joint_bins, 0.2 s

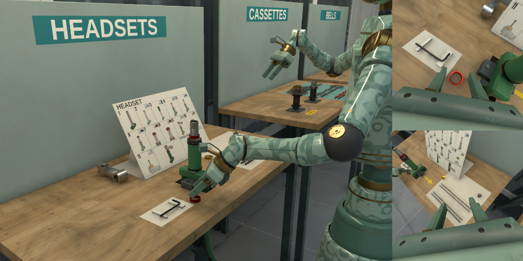R joints 44 54 -25 131 97 -99 -133, 459 -211 1115, 51 40 -76, 62 -79 0, 53. L joints 24 50 -36 87 36 -51 -122, 552 418 840, 67 11 -73, 16 -99 0, 51. Torso joints 381. Base. Camera 165 1318 1349, 37 -88 -30, -92 -39 -1

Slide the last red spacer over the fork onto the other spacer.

128 128 128 128 128 128 128 122 127 124 126 121 122 135 127 117 128 128 128 128
